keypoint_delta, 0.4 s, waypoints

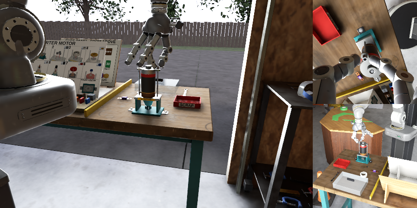R 7 122 814, 0 100 0, -66 0 -75, 17, tips 0 -21 176, 30 125 157, 0 19 178, -30 124 157. Base. Camera 329, 0 34 94, 100 -1 0

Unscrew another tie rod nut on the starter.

R500500500491500491508500509t500505500i500500499m500493500r500500500 B500500500
